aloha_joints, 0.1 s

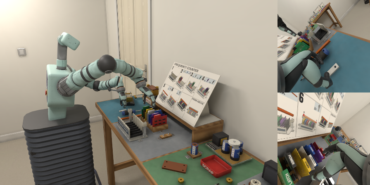R joints 131 77 -129 108 -130 97 -87, 511 -385 147, 0 0 -100, 31 -95 0, 66, tips 13 0 105, 18 78 105, 3 78 105. L joints 63 17 -46 95 90 -91 13, 440 -97 30, 0 0 -100, -7 100 0, 17, tips 13 -18 90, 14 -60 92, 5 -36 62. Torso joints 210. Base. Camera -32 -1484 658, 38 87 -33, 91 -41 -2
[1.107, 0.299, -0.803, 1.663, 1.571, -1.582, 0.227, 0.21, 0.013, -0.018, 0.090, 0.014, -0.060, 0.092, 0.005, -0.036, 0.062, 2.282, 1.351, -2.253, 1.889, -2.260, 1.694, -1.519, 0.82, 0.013, 0.000, 0.105, 0.018, 0.078, 0.105, 0.003, 0.078, 0.105, 0.210, 0.000, 0.000, 0.000]

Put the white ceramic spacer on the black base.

[1.069, 0.289, -0.817, 1.647, 1.529, -1.549, 0.187, 0.21, 0.014, -0.018, 0.090, 0.014, -0.060, 0.091, 0.005, -0.036, 0.062, 2.282, 1.351, -2.253, 1.889, -2.260, 1.695, -1.519, 0.82, 0.013, 0.000, 0.105, 0.018, 0.078, 0.105, 0.003, 0.079, 0.105, 0.210, 0.000, 0.000, 0.000]
